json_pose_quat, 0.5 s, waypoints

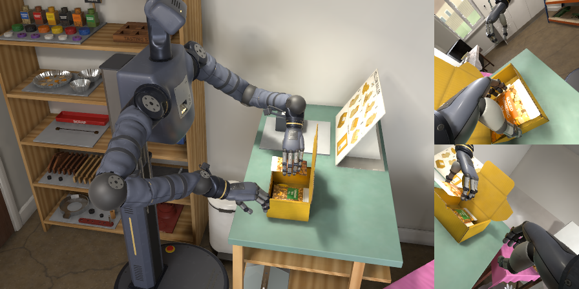R 428 -221 982, 38 17 -91, 82 38 42, 30, tips 15 24 124, 21 69 125, 4 69 125, -13 70 121, -27 71 109. L 481 76 956, 0 -2 -100, -11 99 -2, 90, tips 15 7 124, 21 -98 125, 4 -99 125, -13 -96 122, -28 -94 107. Base. Camera 648 -1350 1951, -25 81 -54, 96 28 -2
{"right": {"position": [0.428, -0.221, 0.982], "rotation": [0.117, 0.527, 0.822, 0.180], "gripper": 0.030, "thumb": [0.015, 0.024, 0.124], "index": [0.021, 0.069, 0.125], "middle": [0.004, 0.069, 0.125], "ring": [-0.013, 0.070, 0.121], "little": [-0.027, 0.071, 0.109]}, "left": {"position": [0.481, 0.076, 0.956], "rotation": [0.002, 0.056, -0.998, 0.010], "gripper": 0.090, "thumb": [0.015, 0.007, 0.124], "index": [0.021, -0.098, 0.125], "middle": [0.004, -0.099, 0.125], "ring": [-0.013, -0.096, 0.122], "little": [-0.028, -0.094, 0.107]}, "base": [0.000, 0.000, 0.000]}

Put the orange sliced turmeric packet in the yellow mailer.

{"right": {"rotation": [0.117, 0.527, 0.823, 0.181], "little": [-0.028, 0.071, 0.109]}, "left": {"position": [0.502, 0.015, 0.911], "rotation": [-0.002, 0.038, -0.999, 0.008], "gripper": 0.076, "thumb": [0.014, -0.010, 0.126], "index": [0.021, -0.088, 0.126], "middle": [0.004, -0.094, 0.125], "ring": [-0.012, -0.095, 0.122], "little": [-0.028, -0.094, 0.108]}}
